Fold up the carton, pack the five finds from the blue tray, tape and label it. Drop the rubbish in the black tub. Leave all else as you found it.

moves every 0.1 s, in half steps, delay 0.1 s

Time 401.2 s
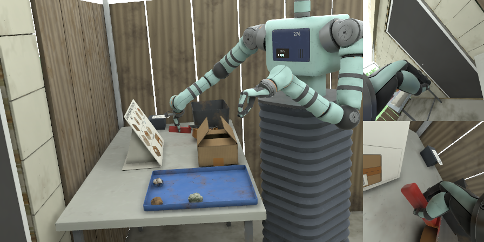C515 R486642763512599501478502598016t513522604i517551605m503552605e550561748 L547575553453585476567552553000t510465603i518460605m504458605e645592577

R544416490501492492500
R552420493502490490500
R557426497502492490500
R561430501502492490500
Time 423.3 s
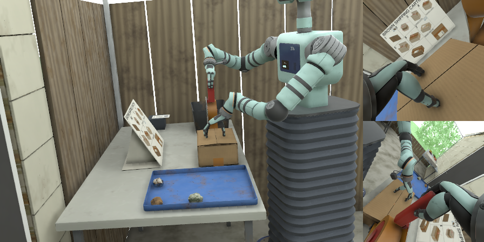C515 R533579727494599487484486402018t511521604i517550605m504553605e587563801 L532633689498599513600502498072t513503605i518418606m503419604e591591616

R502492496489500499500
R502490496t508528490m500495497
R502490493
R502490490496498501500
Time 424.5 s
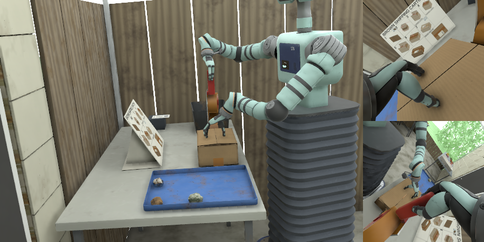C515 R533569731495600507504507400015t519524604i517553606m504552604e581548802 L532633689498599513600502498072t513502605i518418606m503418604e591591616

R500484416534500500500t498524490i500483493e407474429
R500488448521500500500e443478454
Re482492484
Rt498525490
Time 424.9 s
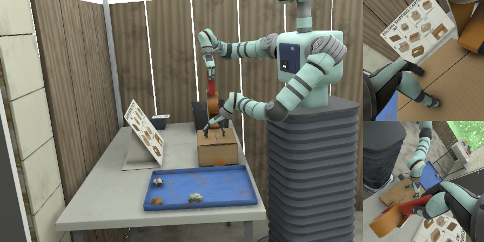C515 R533567718496596527504527404016t518524604i517552605m504551604e563542789 L532633689499599513600502498072t513503605i518418606m504419604e591591616

hold
hold
Rt498525490i500484494
hold
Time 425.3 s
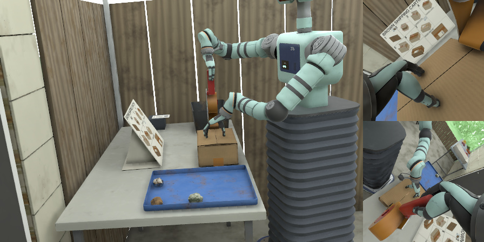C515 R533567718496596526504526404016t516523604i517552605m504552604e563542789 L532633689499599513600502498072t513503605i518418606m504419604e591591616

R502500499
hold
hold
hold
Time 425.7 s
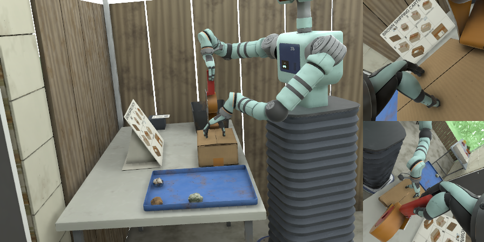C515 R533567718496596526504526404016t514523604i518552605m504553605e563542789 L532633689499599513600502498072t513503605i518418606m504419604e591591616

R505510475510506502500 L503514497502500499500
R508520454517510504500 L503522495502500496500
R507518458508506504500 L503520495
R501512470498502501500 L503516495
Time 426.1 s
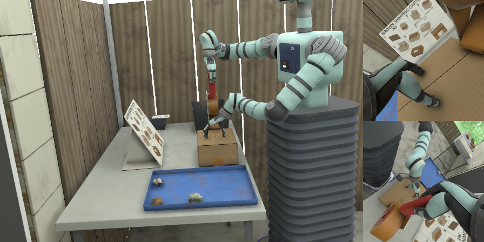C515 R534570711495595532499532405016t514523604i518552605m504553605e558543784 L532634689499599514600501498072t514502605i518418606m504418604e591591616

R501510476493500501500 L506504498500498497500
R499510477493500501500 L514490498500500500500
R500510484494500500500 L550480497502506512500t499501500
L593480495502510524500t499502500e548536455
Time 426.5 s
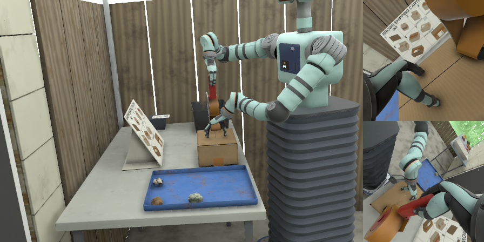C515 R534571707495596528498528404016t513524604i518552605m504553605e557545782 L535632688498599514600503497072t514502605i518418606m504418605e592592615

L616506489502512530500e563540445
L613534486502512530500e569536445
Rt502524491m500492497 L573542491501508517500
R500502497 L529536497
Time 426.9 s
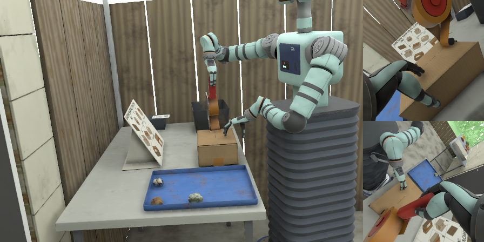C515 R534572706495596527498527404016t512524604i518552605m504554605e557546781 L557635686478596516597524489074t513504605i518418606m503418605e605600604

R498504486 L507524499
R498504470 Lm500502502
R498502454 Lm500504503
R498502444 Lm500505503
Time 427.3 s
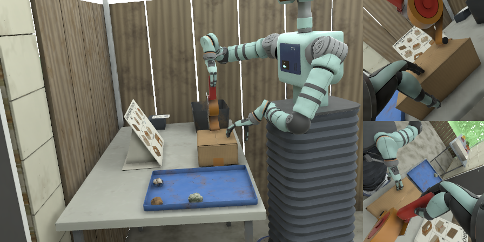C515 R534572702495596528498528404016t512524604i518552605m504554605e555546779 L559637686475596516596527489077t513504605i518417605m503413603e608601602

R498502439 Lm500506503
R497502434 Li500501500m500507503
R498502432e473508437 Lm500508503
R498502429e476510434 Lm500508503
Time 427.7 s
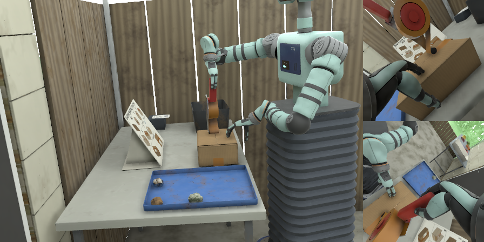C515 R534572688495596528499528404016t512524604i518552605m504554605e548546767 L559637686475595516596527489076t513504605i518417605m504414604e608601603

R498502429 Lm500509503
R499500430t504524491 L498516501m500509503
R499500430 Lm500510503
R498502429
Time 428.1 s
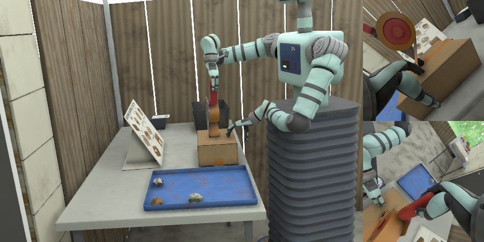C515 R534572672495596528499528404016t512524604i518552605m504554605e543546752 L559637686475595516596527489076t513504605i518418605m504414605e608601603

R498502432 Lm500511503
R497502434e496502436
R500502440e499506443 Lm500512503
R498502447e502502449 Lm500512502
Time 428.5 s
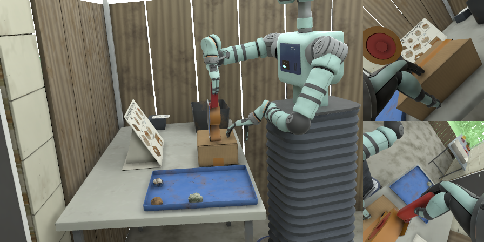C515 R533572655495596528499528404016t512524604i518553606m504554605e541546734 L559637686474595516595528489076t513504605i518418605m504415605e608601603

R497500456e502500456 Lm500513502
R497500459
R498504457503500500500
R499504452511500501500 Lm499513501
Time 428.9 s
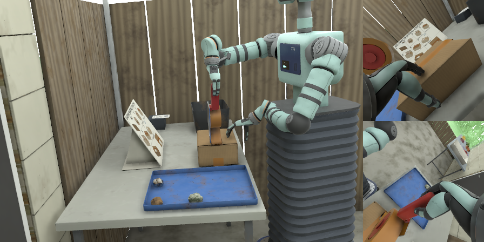C515 R533572646496596529499528404016t513524604i518553606m504554605e541545726 L559637686474595516595528489075t513504605i518418605m504415606e608601603

R498504442526500499500 Lm500514501
R499504436537500500500
R498512439541500502500 Lm500514501
R499522446538500502500
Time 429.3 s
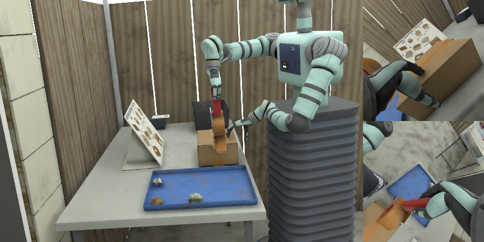C515 R532574633496587549499549413017t514523605i518552605m504553605e546537706 L558637686474595516595528489075t513504605i518418605m504416605e608601603

R501526455533498501500
R504516476520500502500
R502504496508500504500 Lm499515502
hold
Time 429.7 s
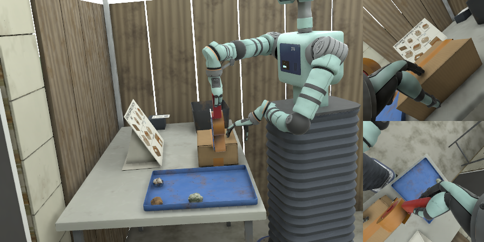C515 R533578626497576565499565424017t514523605i518552605m504553605e561533682 L559637685475595517595528489075t513504605i518418605m504416605e608601603

hold
hold
Lm500516501
R501498504503500500500
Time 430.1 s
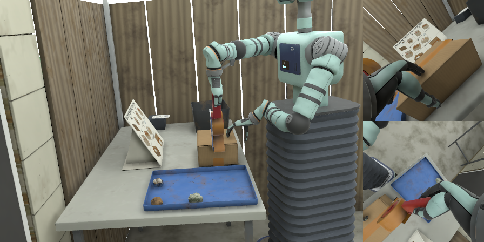C515 R533578626496576565499565424017t514523605i518552605m504553605e561533681 L559637686474595517595528489075t513504605i518418605m503416605e608601603

hold
hold
R500500503503500500500 Lm499516501
hold
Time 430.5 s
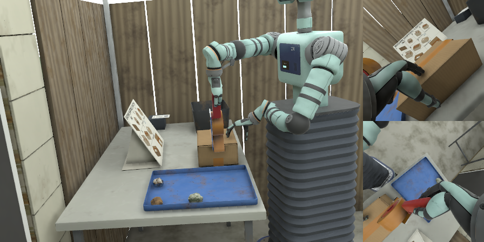C515 R532578626496576565498565424017t514523605i518552605m504553605e561533682 L558637686474595517595528489075t513504605i518418605m504416605e608601603

Lm499517501
R501498504 L503518503
R501498510 L501518507 B500502501
R499500517 L502518514501502492500 B500504503
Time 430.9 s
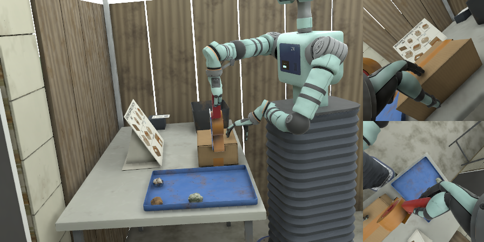C515 R532578627496576565499565424017t514523605i518552605m504553605e561533682 L558637686474595516595528489075t513504605i518418605m503417605e608601603

R494500521503502500500 L503518519 B501506504
R493500526 L501518523501502492500 B501509505
R493498532502504499500 L500518528501504492500m501517501 B501510507
R493498535 L501518533e485496528 B501511508
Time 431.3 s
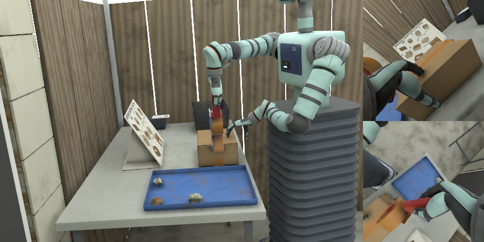C515 R532578627495576565499565424017t514523605i518552605m504553605e556534684 L558637686474595517595528489075t513504605i518418605m503417605e609601603

R489500540504504499500e473496543 L498518538501504492500 B501513508
R489500546504504499500e470496546 L498518541e487498534 B501514509
R489498546503504497500e472500547 L499518543499504490500m501517502e490492537 B501515510
R489496546502504499500 L499518545499506490500m501517502 B501515510
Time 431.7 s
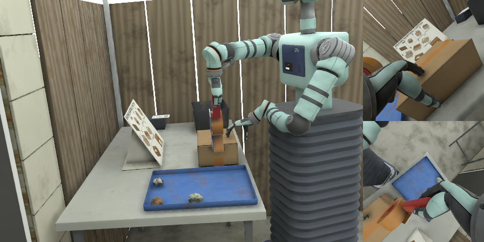C515 R532577627495576565499565424017t514523605i518552605m504553605e548534687 L558636686475595517596527489074t513504605i518418605m503418605e609601603

R489502546503504500500 L502520546501506492500 B501515510
R487498547503506500500 L500520544501506492500 B501515510
R487498547 L500520544 B501515510
R489500543503504497500 L499518543501504492500 B501514509
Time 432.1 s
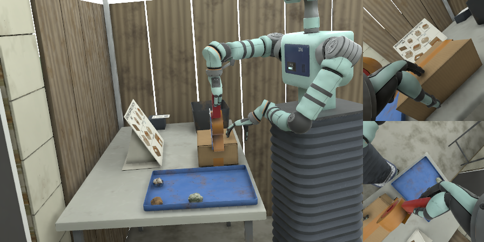C515 R532578627495576565498565424017t514523605i518552605m504553605e544535688 L558637686474595516595528489075t513504605i518418605m503416605e611600604

R489500540504504499500 L499518540501506492500m501518501e486490530 B501513508
R491498536503504500500 L498518535e485488526 B501511508
R493498532 L500518531501504492500 B501510507
R493500526 L501520526 B501508505
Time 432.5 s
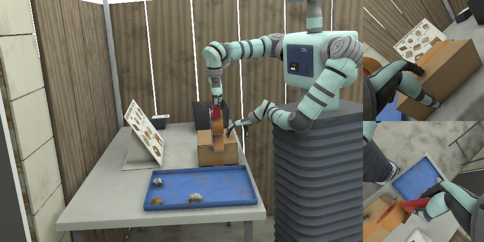C515 R532578627495576565498565424017t514523605i518552605m504553605e542535688 L558636686474595517595528489075t513504605i518418605m503417605e611599604

R495500519503502500500 L501518520 B501506504
R496498514 L502518514499504490500 B500504502
R499498508 Lm501518501
hold
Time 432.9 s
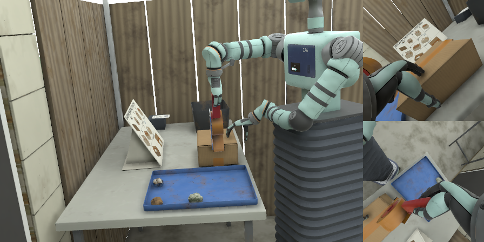C515 R532578627495576565498565424017t514523605i518552605m504553605e541535688 L558636686475595516595528488075t513504605i518418605m503417605e612598604

L502520506501500492500
hold
hold
R494530477526502499500 L501510504499502496500
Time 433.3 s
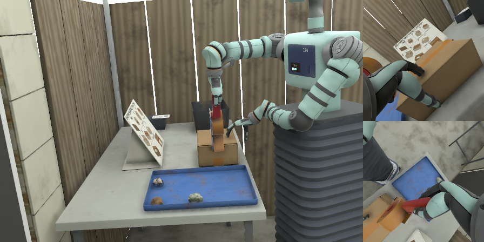C515 R532578627495576565498565424017t514523605i518552605m504553605e541535688 L558637686474595516595528489075t513504605i518418605m503417605e612598604

R487558456547502500500 L502516506501504492500e487490500
R494554461540502501500t501525490m500494498 L504518505m502517500e487490500
R500538479523500502500 L505520503e494496502
R503522500514498501500 Lm502516501e497498503
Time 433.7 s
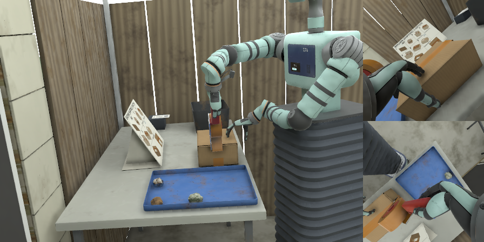C515 R530587620498557582498582443017t514523605i518552605m504553605e550537669 L558636686474595517595528488074t513504605i518418605m504418605e610597604

R502508512511498501500
R501506510517498501500 Lm502516501
R498508504521500500500
R500506503518500500500
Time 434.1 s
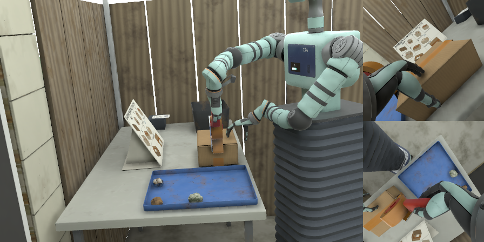C515 R531590621497550587498587450018t514524604i518555606m504555605e554539663 L558636686474595517595528488074t513504605i518418605m503418605e610597604

R501504507514500501500
R502502512511500501500t500523491m500490497
hold
Lm500515501
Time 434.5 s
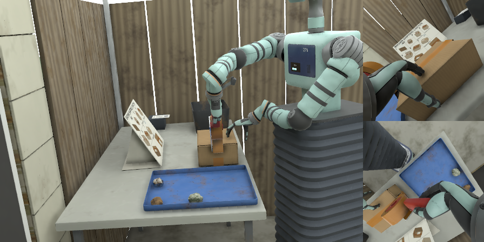C515 R530590620497546589498589454018t514525604i518555606m504556605e558540658 L558636686474595517595528488074t513504605i518418605m505418605e610597604

hold
R502500509510500499500
R502502509514500498500
R501504510518500500500
R502506512518500500500 Lm500515501
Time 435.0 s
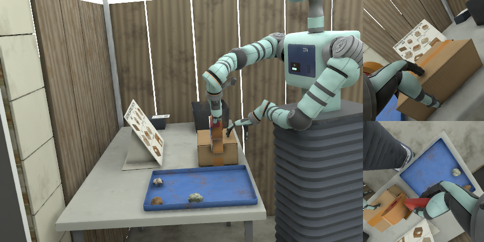C515 R530590620497545589498589455019t514525604i518556606m504556605e560540657 L558636686474595517595528488074t513504605i518418605m504418605e610597604

R502508514
hold
R503502519 Lm499515501
hold
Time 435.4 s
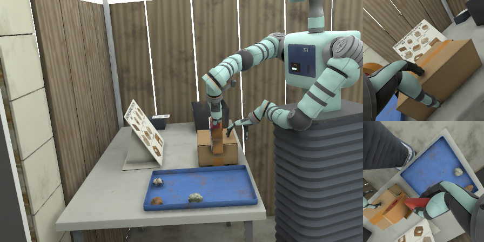C515 R530591619497543590498590457019t514525604i518556606m504557605e564541652 L558636686474595517595528488074t513504605i518418605m504418605e610597604

R504502517514500501500
Lm500514500
R503500516513500500500t499522492i499479493m501488497
hold
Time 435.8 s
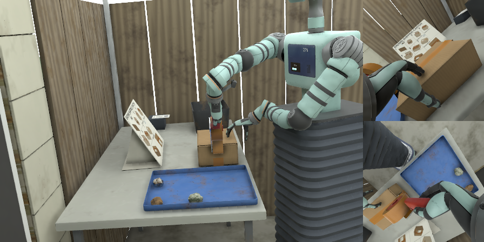C515 R530592620497542591498591458019t514525604i518557606m504557605e565542652 L559637686474595517595528488074t513504605i518418605m504417605e610597604

hold
R504488520496500501500e438480560
R503476526480500501500e401466603 Lm499514502
R503474531473500499500e428472597 Lm499515502
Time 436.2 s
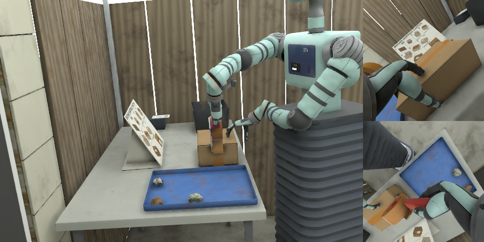C515 R530590620496546589497589454018t513525604i518555606m505556606e559539657 L559637686475595517595528488075t513504605i518418605m504417604e610597604

R502468522467502499500
R503462526462502498500
R501454538456502498500 L503518500
R500450550452502499500t503523491m499491496
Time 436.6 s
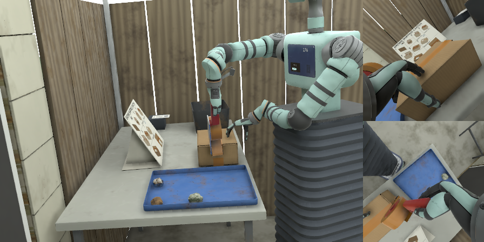C515 R531584625495569572497572431018t511524604i518554606m505555606e544535680 L559637687474595517595528488075t513504605i518418605m503417605e610597604

R501450551452500499500
R501464536467500499500
R502484514489502499500
R501496502 Lm501515502
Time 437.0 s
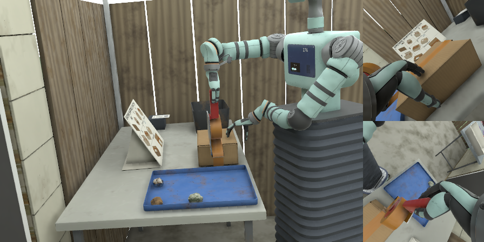C515 R531575633495589545497545411018t512524604i518553606m505555605e539536705 L559637687474595517595528488075t513504605i518418605m502417605e610597604

R500500500502500499500
hold
R500498503
R500482516490500501500t504524491m500490496 L504510502e490492501
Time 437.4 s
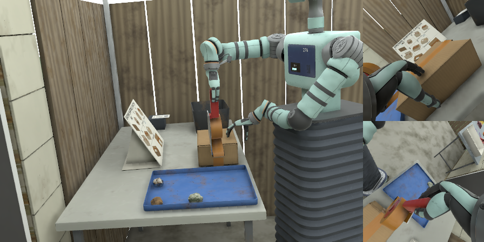C515 R531575633496590544497544410018t512524604i518553606m504555605e539536706 L559637687474595517595528488075t513504605i518418605m503417605e610597604

R500464534474500501500 L507498502e482486497
R502454546467500501500 L510486502m501516501e483488496
R503452547466500500500 L514478501e485488494
R505440553466500500500 L536450483m500501499e488490476
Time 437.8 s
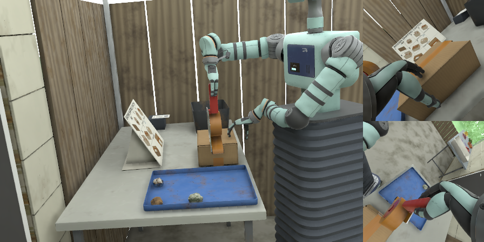C515 R530569639495596529496528404018t512524604i518553606m505555605e539538719 L559635687476596517596526487069t513504605i518418605m504427607e608595603

R506428560466500500500 L563420457m500490499e497500456
R506446545477500501500 L554434462499500498500m499488499e506506466
R504478517 L524474482m500489499e505504491
hold
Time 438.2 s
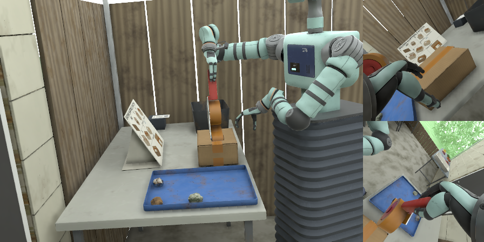C515 R531556649494600505496505400017t512524604i518553606m505555605e544538737 L569622681478596517596525487071t513504605i518418605m504423606e607595596

hold
Rt505524491
hold
R506498500 L504500502
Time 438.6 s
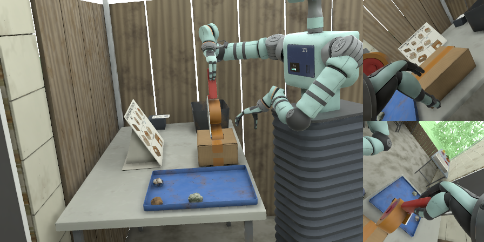C515 R531556650495600505496505400017t513524604i518553606m505554605e544538737 L569621680478596517596524487074t513504605i518418605m504418605e607595596

R509498498 L505500503
hold
hold
R502498499499500498500
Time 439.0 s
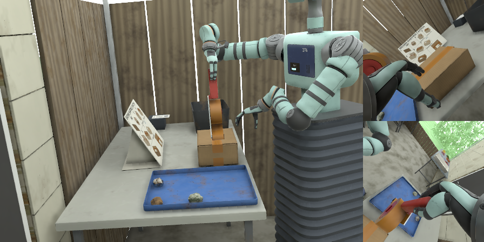C515 R531556650494600505496505400017t515524604i518553606m505554605e544538737 L570621681478596517596524487074t513504605i518418605m504418605e607595596

hold
R503498503 L502500496
R498496520496500495500 L499500474503502500500
R491494539491502492500 L495500450
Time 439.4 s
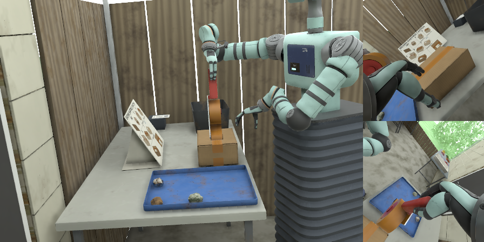C515 R531556650495600504497504400017t515524604i518553606m505554605e544538737 L570621680478596517596524487074t513504605i518418605m504418605e607595596

R482492557487504487500 L489498431504504499500e494482421
R478492570487504485500 L486498418506506498500e493470404
R475494576486506483500t501524491m500493497 L484496409506506498500e499464396
R470494577487508482500 L480494405506506500500e506456396
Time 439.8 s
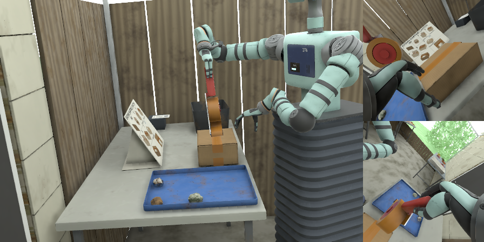C515 R527555664506600494494494400017t515524604i518553606m505553605e553541752 L567621664480596522596524485074t513504605i518418605m504418605e607590573

R470494577490508485500 L479492403506506500500e512448399
R470494577493508488500 L480490405506504500500e518442404
R469496575497510490500 L480488405504504502500e524440410
R469496575499512493500 L480486405503504503500e532438416
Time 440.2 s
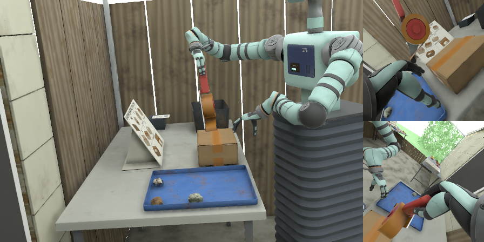C515 R521554679515598486487488402017t513524604i518553606m505554605e558541760 L562619645480595526595525482074t513504605i518418605m504418605e609580556

R471496574503512497500 L480484405504504505500e538438424
R473496570506512500500 L481482406504504505500e543438433
R474498569508514504500 L484482403501502504500e546440440
R476496567512514508500 L486480402500500506500e547440447
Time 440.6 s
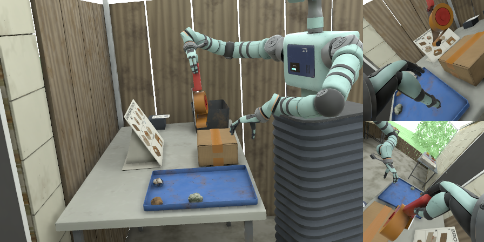C515 R514554695516597485478489403017t513524604i518553606m505554605e564538766 L557615624479593529594528480074t513504605i518418605m504418605e617567539

R479496565513512510500 L489480405501500507500e549444456
R482496562515512511500 L491480408501500507500
R485496554515512511500 L496482417500500506500
R491496542512508511500 L500486435498500504500
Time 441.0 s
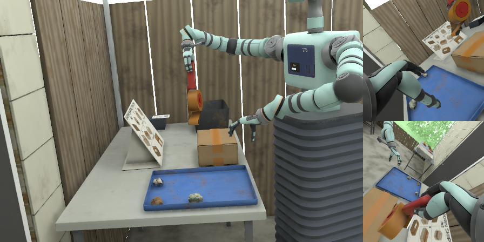C515 R508554710508599493469496405017t513524604i518553606m505554605e569534770 L554610603474592530592533479074t513504605i518418605m504418605e628554529

R496496524 L500490463
hold
L502502499
R503498500
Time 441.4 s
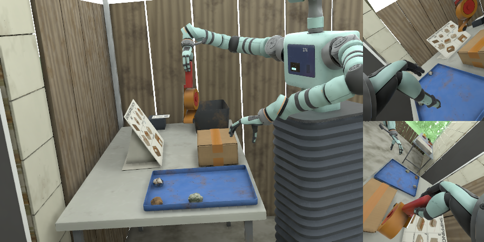C515 R506553716504600498465499406017t513524604i518553606m505554605e572532771 L553608594472592529592534479074t513504605i518418605m504418605e634549526

L503500500
B498496504
B493490512
B488483520
